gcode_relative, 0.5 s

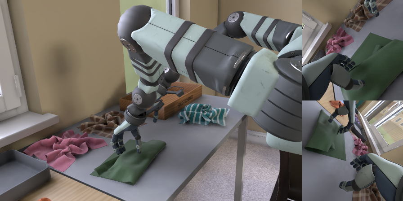R 608 -141 795, 6 7 -100, 49 87 9, 54, tips 13 6 104, 18 73 106, 3 73 105, -11 74 102. L 539 47 783, -16 -1 -99, -98 -11 16, 48, tips 12 -9 105, 18 -70 105, 3 -70 105, -11 -71 103. Base. Camera 13 657 1223, 55 -77 -33, -82 -57 -4

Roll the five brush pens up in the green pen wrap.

T1 G91 G1 X0.0 Y0.0 Z0.0 A0.0 B0.0 C0.0 S54.7
T2 G91 G1 X5.9 Y35.2 Z32.2 A0.7 B-5.5 C-6.3 S65.6
T2 M100 (thumb) -0.4 7.1 0.0
T2 M100 (index) 0.0 -7.9 0.0
T2 M100 (middle) 0.0 -7.2 0.0
T2 M100 (ring) 0.0 -7.9 0.0
